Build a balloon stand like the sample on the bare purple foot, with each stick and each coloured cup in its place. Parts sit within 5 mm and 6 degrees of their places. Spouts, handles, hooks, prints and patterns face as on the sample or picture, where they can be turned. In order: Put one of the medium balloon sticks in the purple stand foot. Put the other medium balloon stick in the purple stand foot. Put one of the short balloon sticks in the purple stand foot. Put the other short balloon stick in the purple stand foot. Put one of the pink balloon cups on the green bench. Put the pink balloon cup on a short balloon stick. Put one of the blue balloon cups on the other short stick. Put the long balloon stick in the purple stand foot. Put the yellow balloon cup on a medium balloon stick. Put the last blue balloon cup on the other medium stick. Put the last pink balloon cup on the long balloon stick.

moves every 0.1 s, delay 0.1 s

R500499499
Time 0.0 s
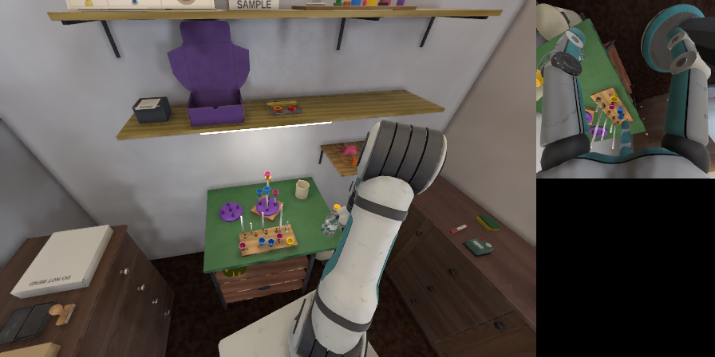C541 R583689373500600500409500458158t500410647i585472647m553573647r447573647l415472647e552550313

B504500500
B513502500
B524503500
B535505500
B542505500
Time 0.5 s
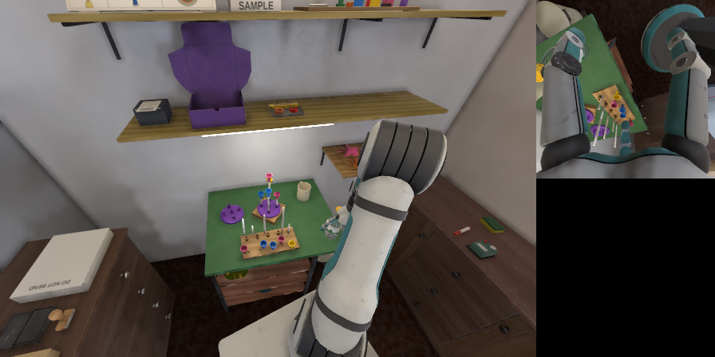C541 R583689374500600500409500458158t500410647i585472647m553573647r447573647l415472647e552550313

B544506500
B541505500
B535504500
B525503500
B514502500
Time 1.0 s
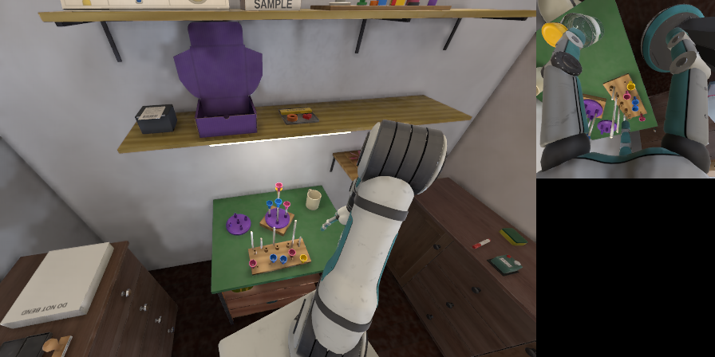C541 R584689373500600500409500458158t500410647i585472647m553573647r447573647l415472647e554550311

hold
hold
hold
hold
hold
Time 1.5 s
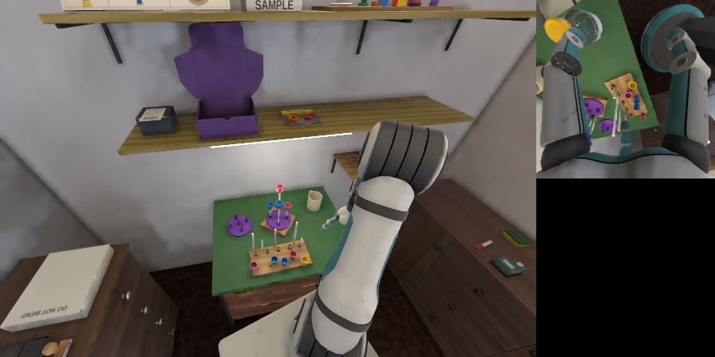C541 R583689374500600500409500458158t500410647i585472647m553573647r447573647l415472647e552550313

hold
hold
hold
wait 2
Re499502497
Re497504495
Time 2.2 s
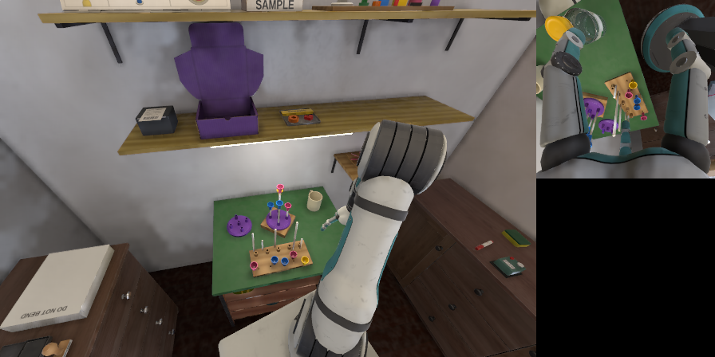C541 R583689373500600500409500458158t500410647i585472647m553573647r447573647l415472647e552550313

R500498499e496506493
Re496507492
Re496509492
Re495510491
Re494512490
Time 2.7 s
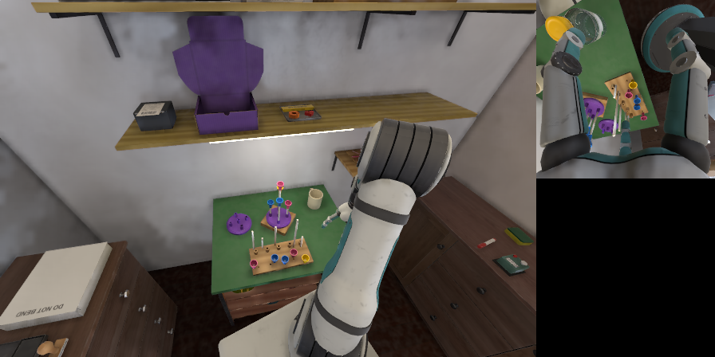C541 R583683373500600500409500458158t500410647i585472647m553573647r447573647l415472647e550548310

Re494513489
Re494514489
Re494515489
Re494515489
Re494515489
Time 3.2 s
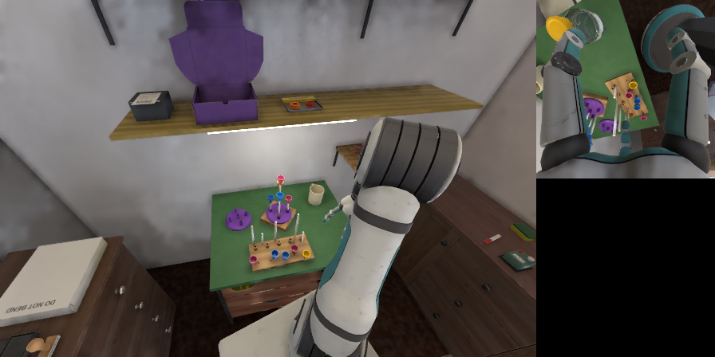C541 R583673374500600500409500458158t500410647i585472647m553573647r447573647l415472647e547545304

Re495516490
Re495516490
Re495516490
Re495517491
Re495517491
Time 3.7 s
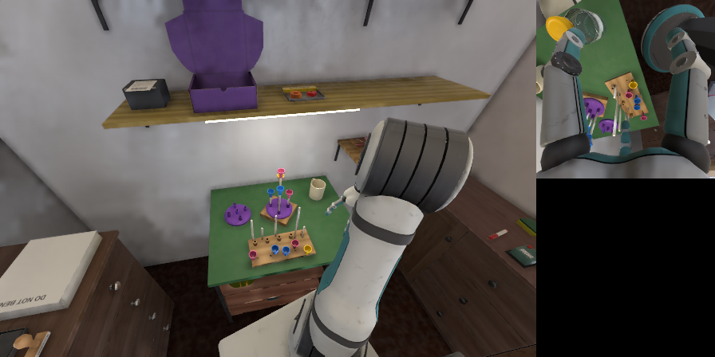C541 R583661373500600500409500458158t500410647i585472647m553573647r447573647l415472647e544543298

Re496515492
Re497512494
R500500500e498509496
Re499507497
hold
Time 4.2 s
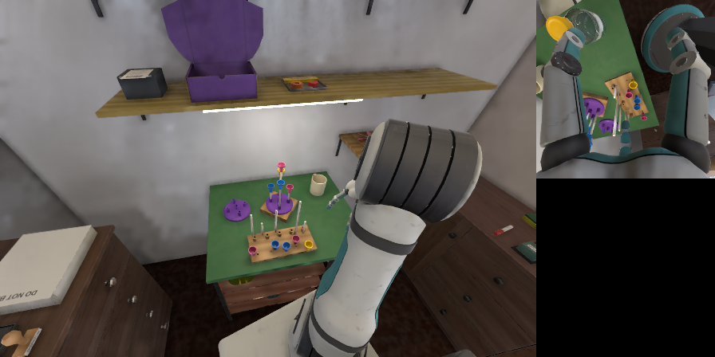C541 R583653374500600500409500458158t500410647i585472647m553573647r447573647l415472647e542541294

hold
hold
R500501499
hold
hold
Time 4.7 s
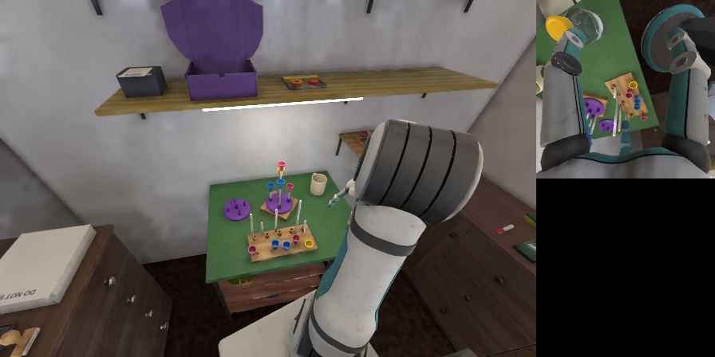C541 R583652374500600500409500458158t500410647i585472647m553573647r447573647l415472647e542541294

R499500500
R496499502t500504500i496501500m498497500r502497500l504501500
R491499505t500507500i493502500m496494500r504494500l507502500
R483498511t500510500i491503500m494492500r506492500l509503500
R475498516t500510500i490503500m494491500r506491500l510503500
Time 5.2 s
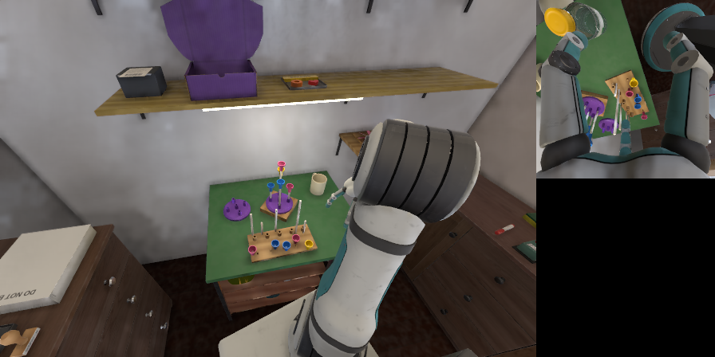C541 R580652375500600500409500458153t500415647i580474647m550568647r450568647l420474647e542541294

R467498521500501500500t500509500i490503500m494491500r506491500l510503500
R461498524500502500500t500506500i490504500m494491500r506491500l510504500
R457499524500502500500t500505500i490504500m493491500r507491500l510504500
R455501522501502501500t500505500i490504500m493491500r507491500l510504500
R454504519501502501500t500507500i490503500m493491500r507491500l510503500
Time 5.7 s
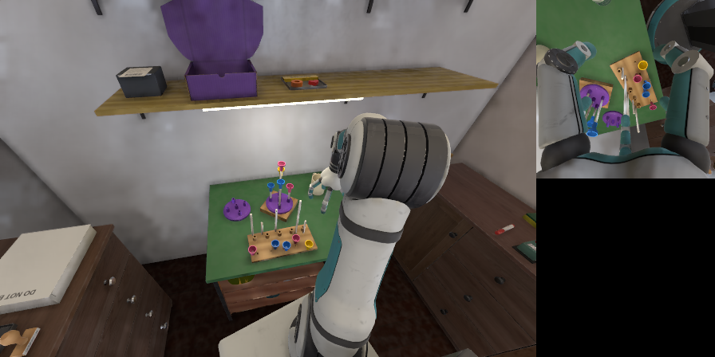C541 R560651388501600499408500461123t500427647i565479647m540555647r460555647l435479647e539542299

R453508515500502500500t500508500i489503500m493491500r507491500l511503500
R453513510500503500500t500508500i489503500m493491500r507491500l511503500
R454516507501503501500t500508500i489503500m493491500r507491500l511503500
R456520504501502501500t500509500i489504500m493491500r507491500l511504500
R457522501500502501500t500509500i489504500m493490500r507490500l511504500
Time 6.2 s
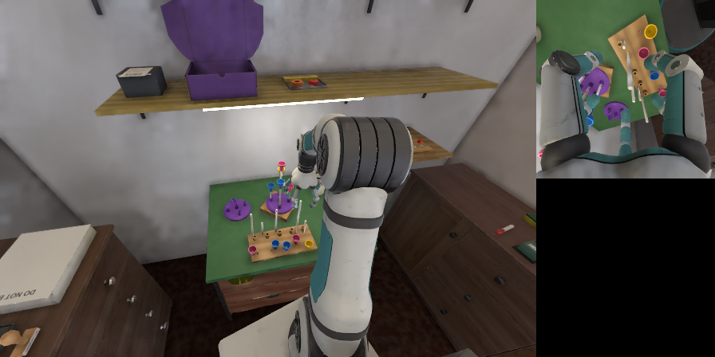C541 R534658395501600500406501465094t500439647i550484647m530542647r470542647l450484647e533544305

R462521499500502501500t500509500i489504500m493490500r507490500l511504500
R468519499t500509500i488504500m493490500r507490500l512504500
R475516498501501501500t500510500i488504500m493490500r507490500l512504500
R480512498t500511500i488504500m493490500r507490500l512504500
R487508498500501500500t500512499i488504499m493490499r507490499l512504499
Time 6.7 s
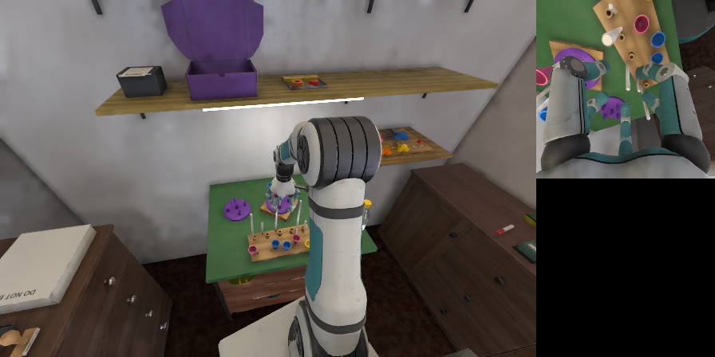C541 R516669394500600500405500468061t500453647i534489647m520528647r480528647l466489647e528547311

R493504499t500512499i488504499m493490499r507490499l512504499
R497501500t500511500i494502500m496495500r504495500l506502500
Rt500511500i495501500m497496500r503496500l505501500
Rt500511500i497501500m498497500r502497500l503501500
Rt500507500i498501499m499498499r501498499l502501499
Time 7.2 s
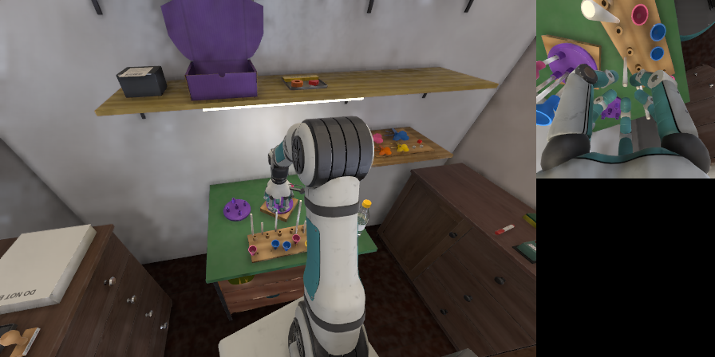C541 R513671394500600500405500468033t500471647i522493647m513518647r487518647l478493647e526548313

Rt500507497i487504494m493490494r507490494l513504494
Rt500501500i499500500m500499500r500499500l501500500
Rt500503500m501501501r499501501
Rt500506498i495502497m496495497r504495497l505502497
R502499499t500499500i503499501m501502501r499502501l497499501
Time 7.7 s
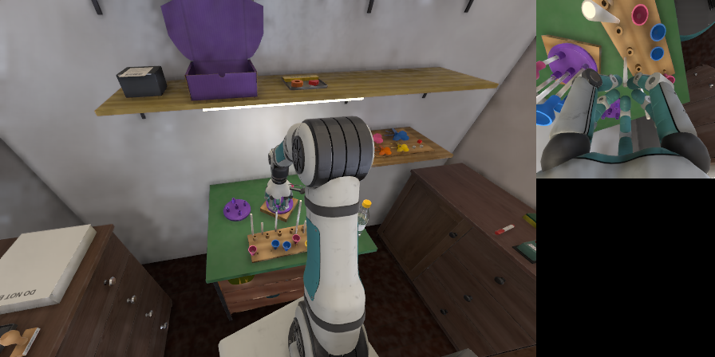C541 R513671394500600500405500468023t500478646i518494646m511515646r489515646l482494646e526548313

R502499498t500499501i501500501m501501501r499501501l499500501
Rt500505498i494502497m496495497r504495497l506502497
Rt500514494i483506490m490486490r510486490l517506490
Rt500500501i503499501m502503501r498503501l497499501
hold
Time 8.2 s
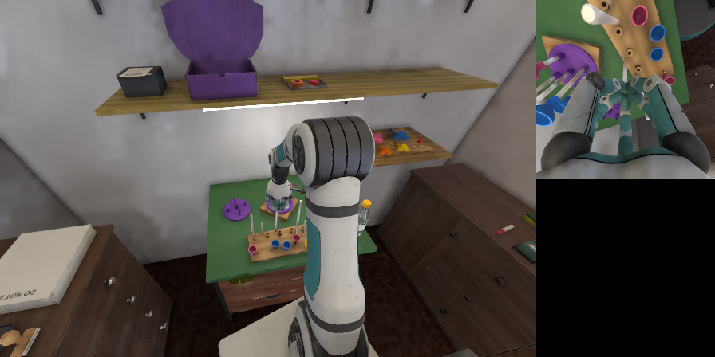C541 R513670394500600500405500468006t500487643i509496641m506508642r494508642l491496641e526548313

R500501500
R500504500
R500508500
R499513499
R499515499
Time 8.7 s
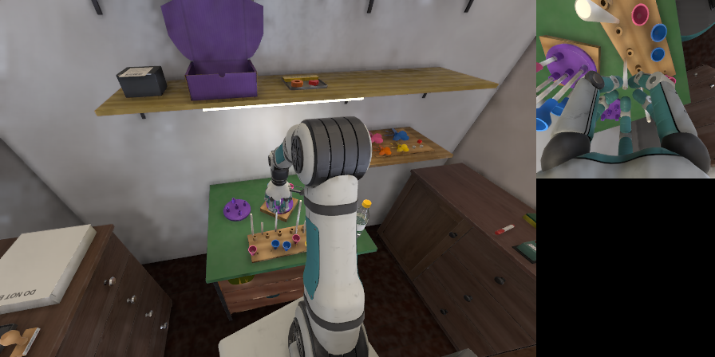C541 R513673394500600500405500468024t500480647i519494646m512516646r488516646l481494646e526548314

R500514499
R501510499
R501506499
R501503499
hold
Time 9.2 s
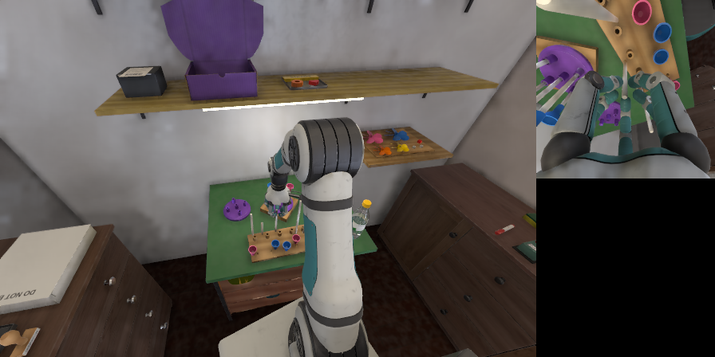C541 R512679394500600500405500468024t500480647i519494646m512516646r488516646l481494646e525550318

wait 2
Rt500504500i498501500m499498500r501498500l502501500
R501500500t500505500i496501500m498497500r502497500l504501500
Rt500505500
Rt500505500i496501500m497497500r503497500l504501500
R500500499t500505500i496502500m497497500r503497500l504502500
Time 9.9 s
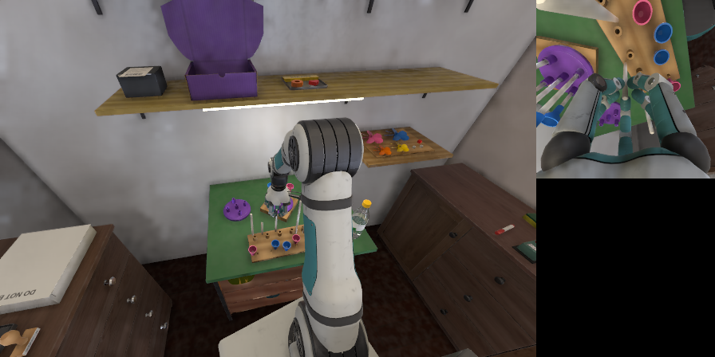C541 R513680394500600500405500468018t500484647i516495646m510514646r490514646l484494646e525551318

Rt500505500i496502500m497497500r503497500l504502500
Rt500505500i496502500m498496500r503496500l504502500
R501499499t500505500i495501500m498496500r502496500l505501500
Rt500501500i495501500m497496500r499500500l505501500
R501498499t500500499i494501500m497495500l502500500
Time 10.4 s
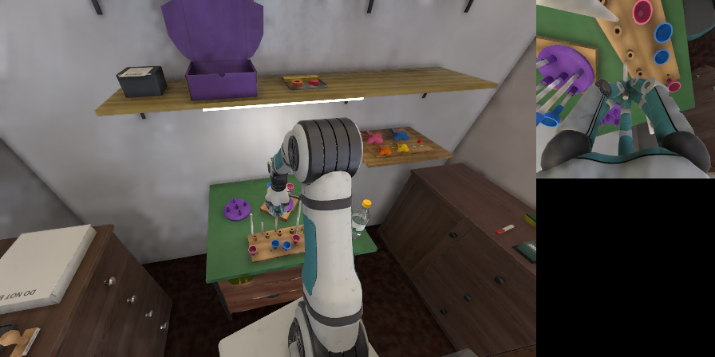C541 R512680394500600500405500468008t500490648i512497647m507510647r493511647l488497647e525551318

R501495499i492502501m499499499r499500499l501500499
R501490499t500505498i492503499m498496497r502497498l505501497
R501483499t500509496i491503493m495492494r506493496l510503494
R500480500t500511495i487504489m492489493r508490494l514504493
R497484501t500508495i490502491m494491494r506492495l511504494
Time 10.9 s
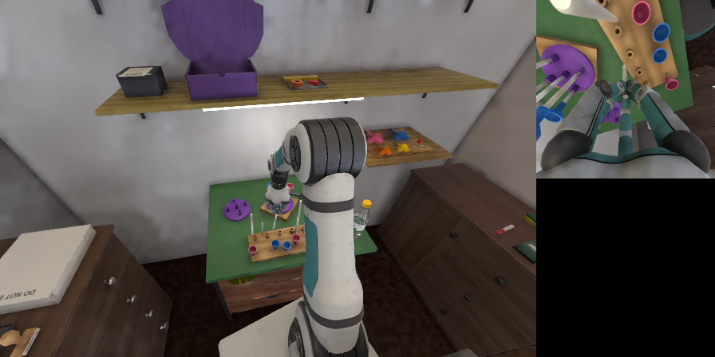C541 R513676394500600500405500468007t500490647i509498650m506509647r492510646l489497647e525549316

R493489503t500508496l510503495
R484492508i491502494
R475493513
R465492518r504492496
R458491520
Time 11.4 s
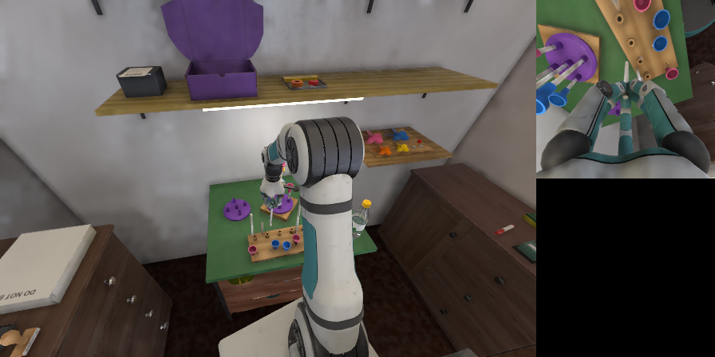C541 R505670398500600500405500468005t500491647i510499647m507509647r493510646l490497647e523550316

R455491522
R455492522t500508495m493492494r505492495l511504494
R454494522
R454496522
R454499522
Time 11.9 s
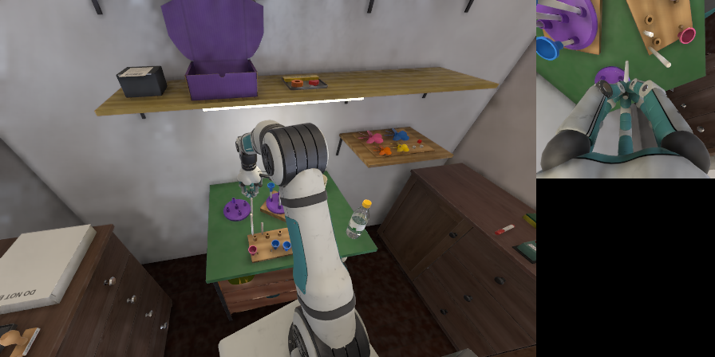C541 R481666410501600500405501468005t500491647i509498647m506509647r493510647l490497647e513558325

R455500521t500509495i490502494m492491493r506491494l512504493
R459501519i492502495m493492494r505491494l511504493
R464501516i490503495m492491493r506490494l512504493
R472501513i492502495m493492494r505491494l511504493
R479501510t500508496i492502496r504492495l510503494
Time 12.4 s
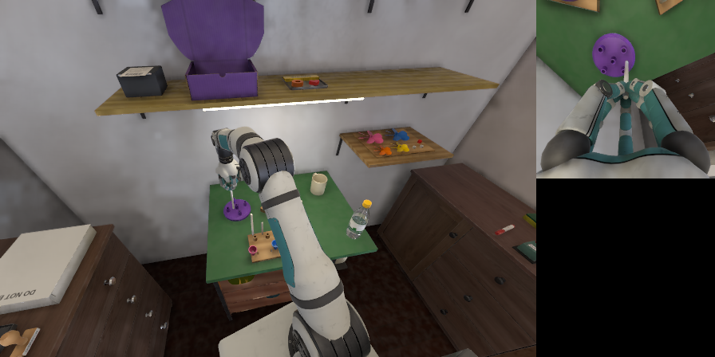C541 R457666421501600500405501468005t500491647i510499647m506509647r493509646l490497647e501572335

R487502506
R493503503
R498503501
R501502500
hold
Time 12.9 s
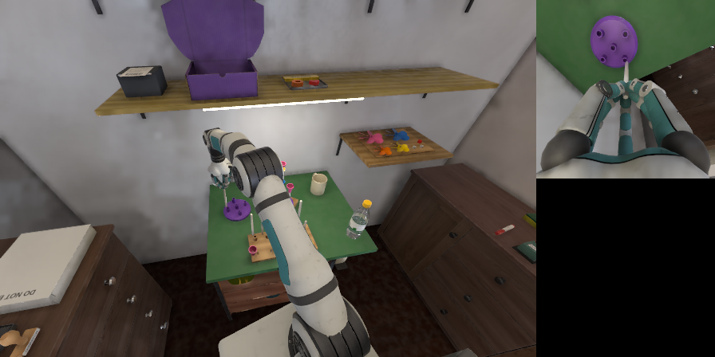C541 R449668425501600500405501468005t500491647i510498647m506509647r493509646l490497647e497578338

R502499500
hold
hold
hold
R503502501
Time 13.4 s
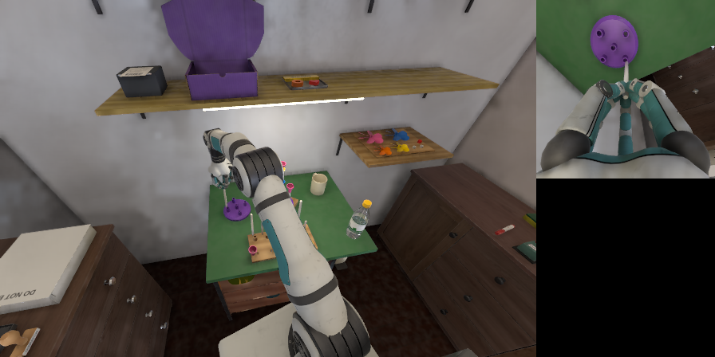C541 R450669425500600500405500468005t500491647i510499647m506509647r493509646l490497647e497578338

R504505502
R504508502
R502509501
R499510499
R497509499
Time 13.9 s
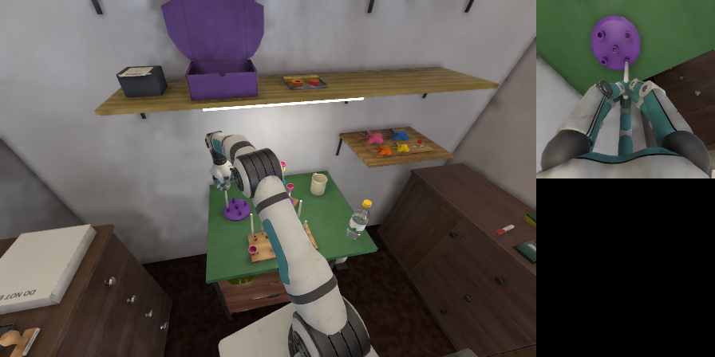C541 R450673426500600500405500468005t500491647i510499647m506509647r493509646l490497647e497580340

R498512498t501509495r505491495l511505494
R500516498t501510494i492502495m492491494r506490494l512505493
R501520498i487503492m492489493r507490494l513505492
R501522498m492489492r507490493
R502520498
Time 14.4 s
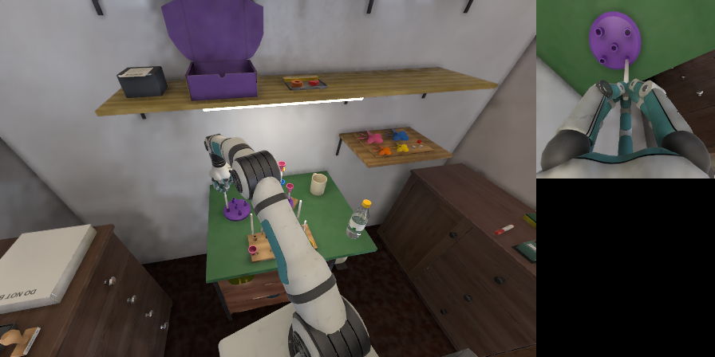C541 R448676427500600501405500468004t500492647i509499647m506509647r493510646l491497647e495582341

R503518498
hold
R502511497
R502510497
hold
Rt500507496i490502494m494491494r505492495l510503494
R502507498t500503498i497501498m498497498r502497498l504501498
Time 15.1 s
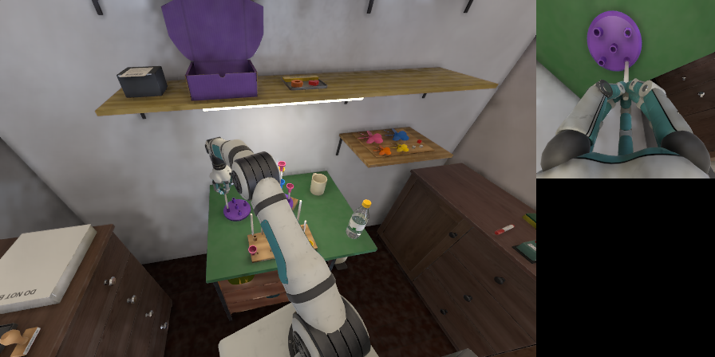C541 R448679427500600501405500468004t500492647i509498647m506509646r493510646l491497647e495583342

R502505498t500499500i501500500m500501500r500501500l499500500
R502503498
R502501498t500499500i501500500m500501500r499501500l499500500
R502497498t500499500m501501500
R502495498t500497500i503499500m502502500r498502500l497499500
R501491499t500492499i507497499m504505499r496505499l494498499
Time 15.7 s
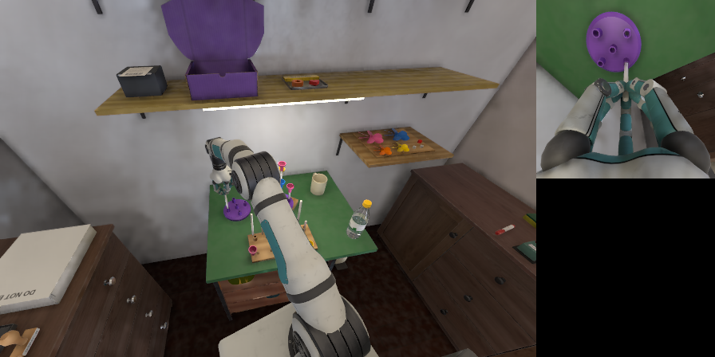C541 R449679426500600500405500468009t500489647i511498647m507511647r492512646l488496647e496583341

R501487499t500490500i508496500m505507500r494508500l491497499
R502484499t500493500m504505500r496506501l494498500
R503483499r498503501
R506484495r500499501
R511486488r501498500
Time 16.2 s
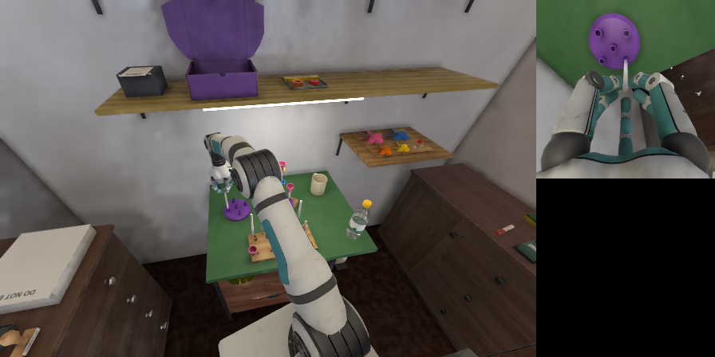C541 R449672425500600500405500468026t500480647i519494647m512517646r487518647l481494647e496580339

R519486479
R526485472
R533488466
R536493462
R538499461
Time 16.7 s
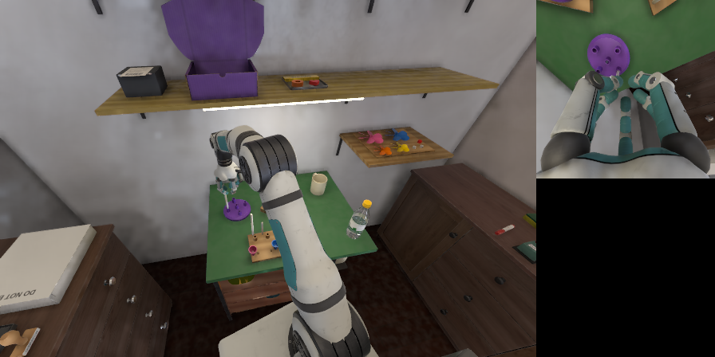C541 R460666413500600500405500468025t500480647i519494647m512517647r488517647l481493647e504564329

R537503463
R534507466
R530508470
R524508475
R518508481
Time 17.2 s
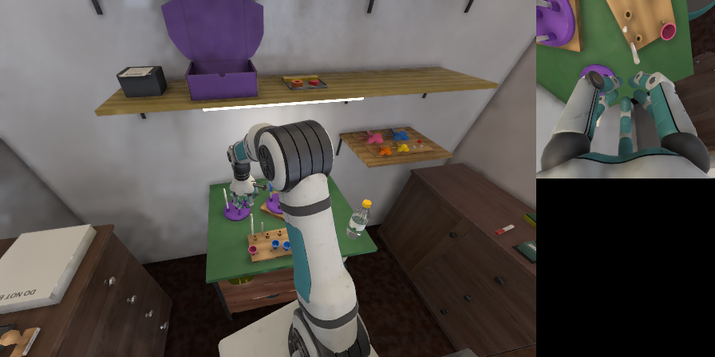C541 R479668394500600500405500468025t500480647i519494647m512517647r488517647l481493647e514551315

R512506488
R508504493
hold
hold
R501499499
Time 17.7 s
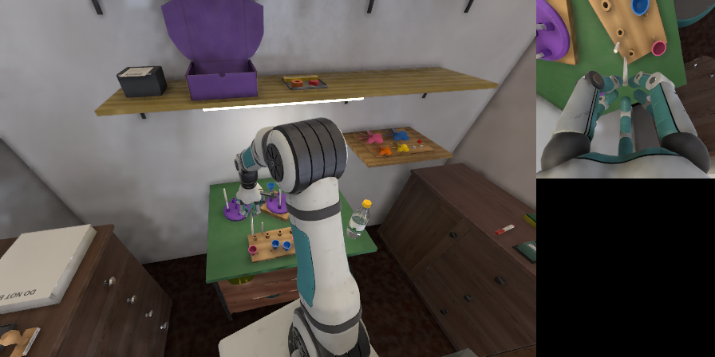C541 R484671388500600500405500468025t500480647i519494647m512517647r488517647l481493647e516549312

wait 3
R501502499
R501506499
R501511499
R501514500
R501514500
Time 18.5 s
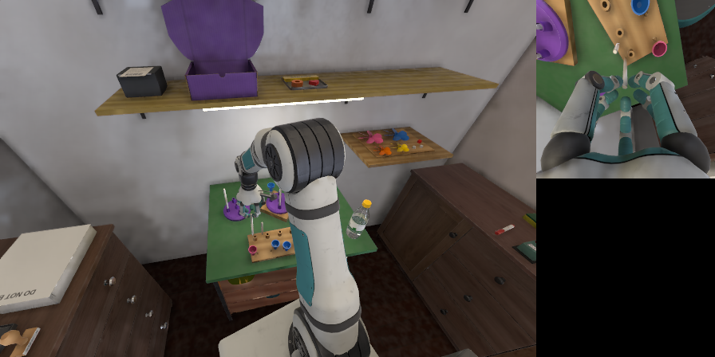C541 R484674388500600500405500468025t500480647i519494647m512517647r488517647l481493647e516550313

R501512499
R501508499
R501504499
hold
hold
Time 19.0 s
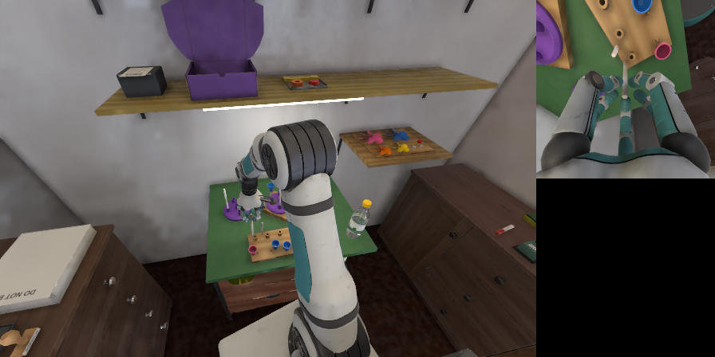C541 R484680388500600500405500468025t500480647i519494647m512517647r488517647l481493647e515551316

hold
R501500500t500504500i496501500m498497500r502497500l504502500
R501501500t500506500i494501500m497496500r503496500l505502500
Rr503496500l506502500
Rt500506500i494502500m497496500r503496500l506502500
Rt500506500i494502500m497496500r503496500l506502500
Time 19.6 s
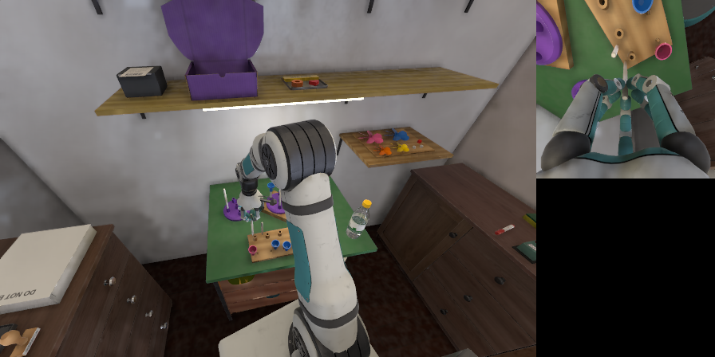C541 R484680388500600500405500468016t500485647i514495647m510514647r491513647l485495647e514552317

Rt500506500i494502500m497496500r503495500l506502500
Rt500506500i493502499m497495500r503495500l507502499
Rt500507499i492503501m497495499r504495499l508502501
Rt500503498i495501498m498498498r502497498l506501499
R502499499t500506496i491502494m496494496r505493495l509502494
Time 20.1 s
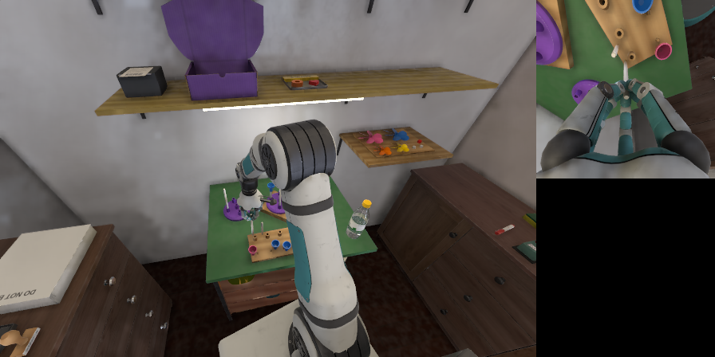C541 R484680388500600500405500468007t500491649i510497651m508510648r493510648l490497650e514552317

R502495499t500509494i486504489m493490493r507489492l514504489
R501489499t500511494i483505488m492489492r509488491l515505488
R501483499t500510494i484505489
R501480500
R500483504t500509495l515504491
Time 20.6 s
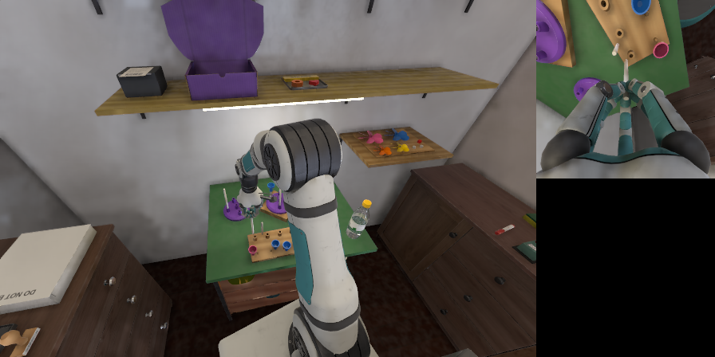C541 R484675388500600500405500468005t500492647i509497648m507509647r493509647l490498648e515550314

R498489509
R495492520
R493492531
R491491540
R489490547
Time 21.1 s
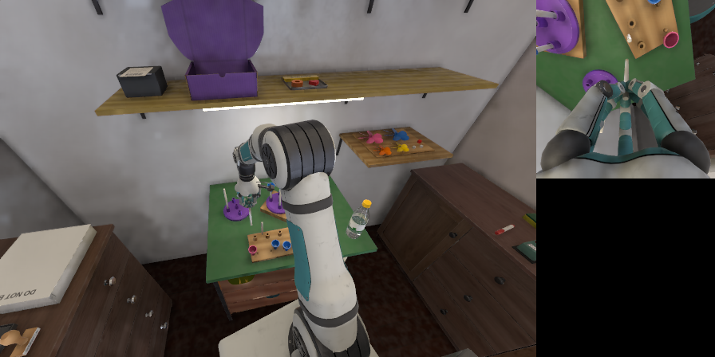C541 R481669399501600500405500468005t500491647i509497648m507509646r493509647l490498648e514552318

R488492550
R488496549
R488498545
R488498541l516503491
R490499533
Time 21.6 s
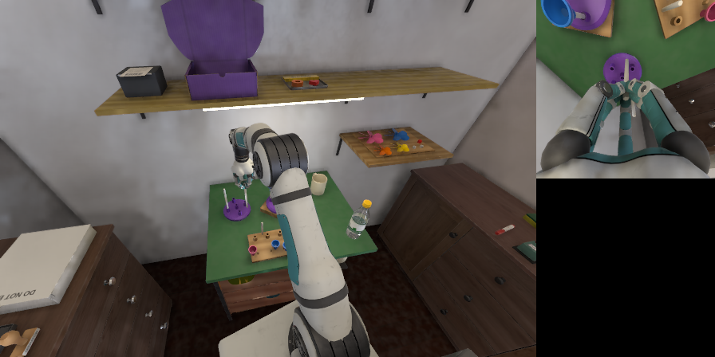C541 R474667425501600499405500468005t500491647i509497648m507509646r493509647l490498648e509567334

R492500525
R495501516
R498503509
R500503503
R501502501
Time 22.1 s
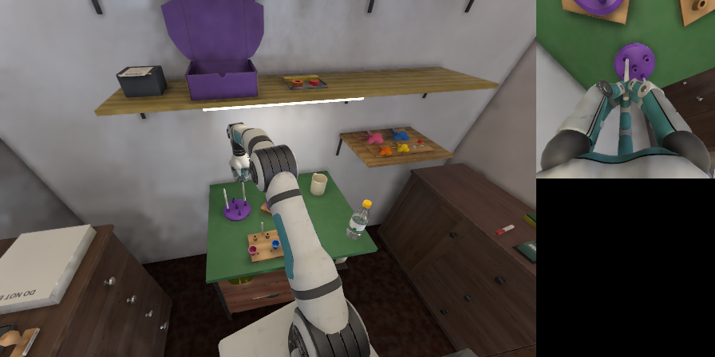C541 R471668436501600500405500468005t500491647i509497648m507509646r493509647l490498648e506580343

R501501499
R501500499t500509495m492491493r510489491l516502490
hold
hold
hold
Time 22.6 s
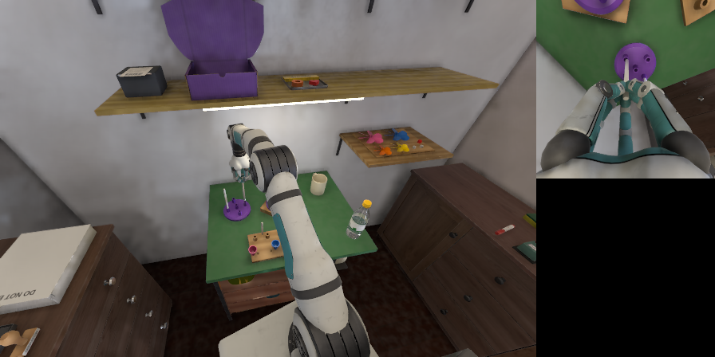C541 R471669436500600500405500468005t500491647i509497648m506509646r493509647l490498648e506580344

R501502501
R500505502
R500507502
R501507501
R502508500
R502508498
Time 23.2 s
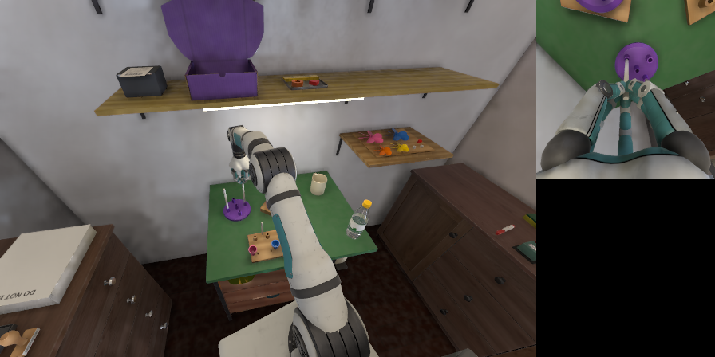C541 R470672437500600500405500468005t500491647i509497648m506509646r493509647l490498648e505582345

R501508497
R502511496
R502514497
R501514498
R501514499
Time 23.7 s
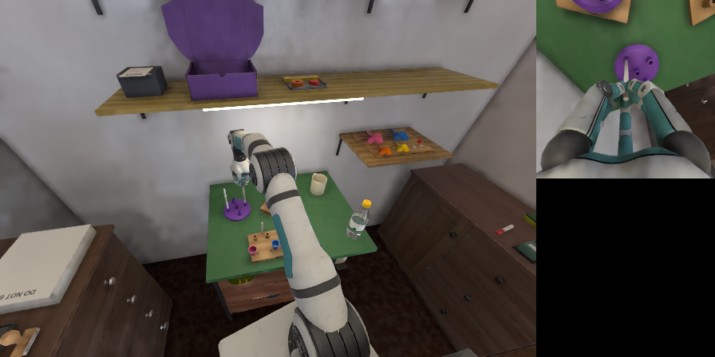C541 R471676437500600500405500468004t500491647i509497648m506509646r493509647l490498648e505583346

R501514498t499508496
R502512498
R501510498
R501510498
hold
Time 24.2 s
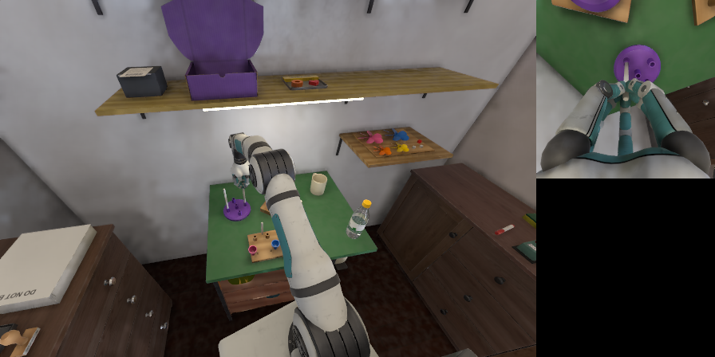C541 R470679437500600501405500468004t500491647i509497648m506509646r493508646l491497648e505584346

Rt500510494i486505491m493490493r508489493l514505491
hold
R502509498t500508495i489504493m495493495r507492494l511504493
R502507498t500502499i496501498m498498499r503497498l504501498
R502505498t500499500i500499500m500501500r501500500l500499500
R501504498i501500500r500501500l499499500
R501501498t500499500i501500500m500501500r500501500
R501497498t500499500m500501500l499500500
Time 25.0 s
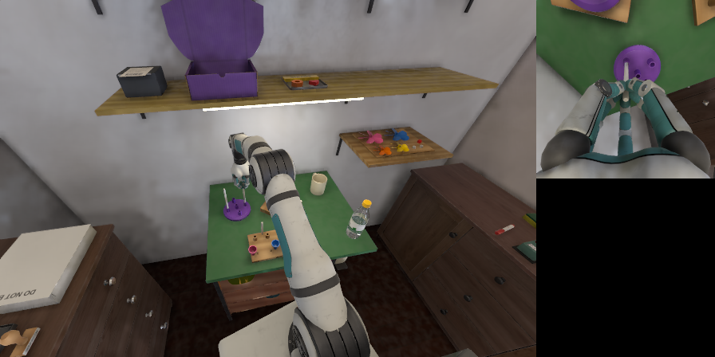C541 R471680437500600500405500468007t500489648i510496648m507510646r492509647l489496648e505585346

R502495498t500497500i503500500m502502500r498502500l498499500
R502491499t500494499i507498499m504506499r496506499l495498499
R501488499t500491499i509497499m506508500r494509499l492497499
R501483499i507498499r496507500l493498499
R501481499t500496500m503503501r498503501
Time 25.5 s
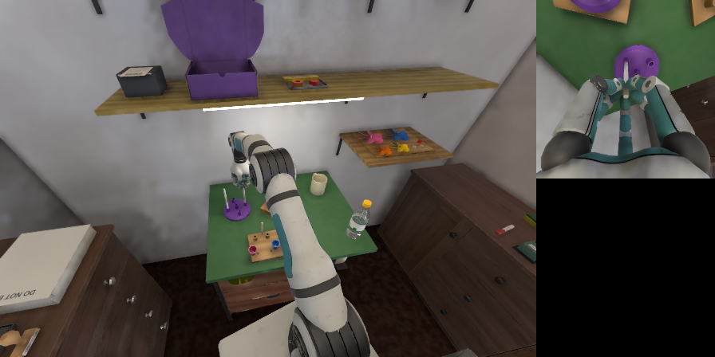C541 R471677436500600500405500468019t500483647i515495647m510514645r489514646l485495647e505583345

R505483497m500500501r501500501l498500500
R510485493
R518483488500500501500r501499500
R527481483499501502500m499499500
R535479478499502502500
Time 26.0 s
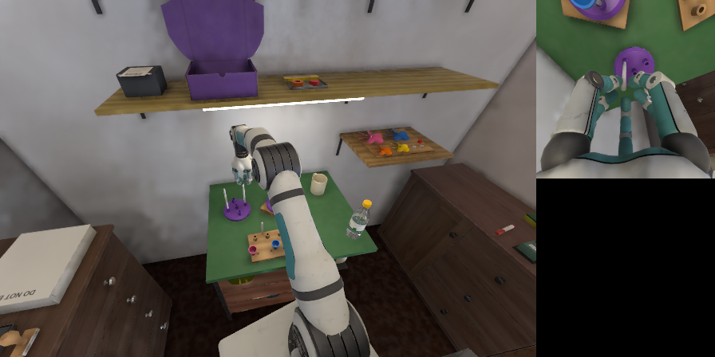C541 R475668433500600500405500468026t500479647i519494646m513517647r488517647l480494647e508575341

R540478476499502502500
R543480475498502503500
R545483475498502503500
R546486475498503503500
R546487475497503504500
